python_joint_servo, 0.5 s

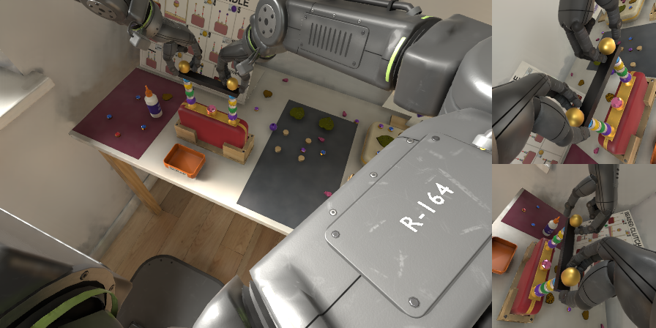R joints 103 33 -113 96 109 -38 -17, 531 -37 256, 0 -2 -100, 33 94 -2, 29, tips 11 19 104, 20 61 106, 5 59 106, -8 35 48, -18 34 43. L joints 111 38 -122 111 69 -41 54, 526 85 255, -2 2 -100, -85 52 3, 28, tips 12 -18 105, 20 -59 105, 5 -59 104, -9 -35 48, -18 -35 43. Torso joints 787. Base. Camera 149 -220 644, 47 17 -87, 41 -91 4
right.servo_j([1.792, 0.573, -1.973, 1.668, 1.904, -0.667, -0.300])
right.gripper.move(0.029)
right.move_thumb(0.011, 0.019, 0.104)
right.move_index(0.020, 0.061, 0.106)
right.move_middle(0.005, 0.059, 0.106)
right.move_ring(-0.008, 0.035, 0.048)
right.move_little(-0.018, 0.034, 0.043)
left.servo_j([1.939, 0.661, -2.133, 1.935, 1.200, -0.714, 0.935])
left.gripper.move(0.028)
left.move_thumb(0.012, -0.018, 0.105)
left.move_index(0.020, -0.059, 0.105)
left.move_middle(0.005, -0.059, 0.104)
left.move_ring(-0.009, -0.035, 0.048)
left.move_little(-0.018, -0.035, 0.043)
torso.move(0.787)
base.move(0.000, 0.000, 0.000)

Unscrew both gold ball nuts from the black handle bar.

right.servo_j([1.899, 0.464, -2.064, 1.912, 1.042, -0.973, 1.459])
right.gripper.move(0.033)
right.move_thumb(0.012, 0.017, 0.104)
right.move_index(0.020, 0.063, 0.106)
right.move_middle(0.005, 0.063, 0.105)
right.move_ring(-0.008, 0.035, 0.054)
right.move_little(-0.018, 0.033, 0.047)
left.servo_j([1.668, 0.675, -1.814, 1.548, 2.143, -0.932, -0.897])
left.gripper.move(0.033)
left.move_thumb(0.012, -0.016, 0.105)
left.move_index(0.020, -0.061, 0.105)
left.move_middle(0.005, -0.062, 0.105)
left.move_ring(-0.008, -0.034, 0.053)
left.move_little(-0.018, -0.033, 0.047)
